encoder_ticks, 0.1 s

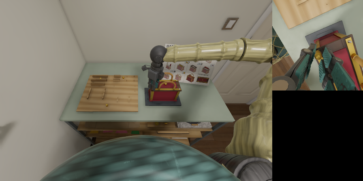R joints 105 56 70 127 92 79 -151, 582 -207 181, 0 0 -100, 64 -77 0, 18. Torso joints 704. Base. Head -10 51. Camera 125 -14 726, 62 -11 -78, -17 -99 0
3240,2688,2848,3493,3098,2950,333,18,704,0,0,2048,1935,2628

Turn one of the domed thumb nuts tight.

3232,2690,2849,3493,3091,2948,167,18,704,0,0,2048,1935,2628
